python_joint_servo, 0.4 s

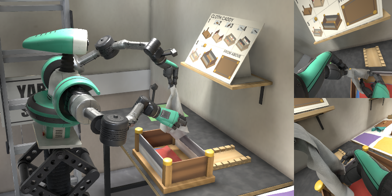R joints 83 83 -83 140 -155 67 -37, 505 -239 1009, 62 45 -64, 60 -80 1, 40, tips 15 19 125, 23 74 126, 6 74 125, -10 40 66, -22 39 60. L joints 131 -17 -94 57 85 -96 100, 499 -184 1171, 7 -11 -99, -89 -46 -1, 0, tips 14 -40 125, 24 -49 125, 7 -51 126, -10 -43 56, -22 -42 51. Torso joints 242. Base. Camera -215 -1569 1660, 37 87 -34, 92 -38 2
right.servo_j([1.448, 1.446, -1.453, 2.437, -2.703, 1.165, -0.653])
right.gripper.move(0.040)
right.move_thumb(0.015, 0.019, 0.125)
right.move_index(0.023, 0.074, 0.126)
right.move_middle(0.006, 0.074, 0.125)
right.move_ring(-0.010, 0.040, 0.066)
right.move_little(-0.022, 0.039, 0.060)
left.servo_j([2.281, -0.291, -1.632, 0.991, 1.487, -1.682, 1.743])
left.gripper.move(0.000)
left.move_thumb(0.014, -0.040, 0.125)
left.move_index(0.024, -0.049, 0.125)
left.move_middle(0.007, -0.051, 0.126)
left.move_ring(-0.010, -0.043, 0.056)
left.move_little(-0.022, -0.042, 0.051)
torso.move(0.242)
base.move(0.000, 0.000, 0.000)

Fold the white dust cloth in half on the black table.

right.servo_j([1.442, 1.431, -1.457, 2.430, -2.714, 1.169, -0.645])
right.move_thumb(0.015, 0.020, 0.125)
right.move_index(0.024, 0.074, 0.126)
right.move_little(-0.021, 0.040, 0.060)
left.move_thumb(0.020, -0.083, 0.100)
left.move_index(0.017, -0.029, 0.115)
left.move_middle(0.003, -0.029, 0.112)
left.move_ring(-0.011, -0.043, 0.056)
left.move_little(-0.021, -0.042, 0.051)
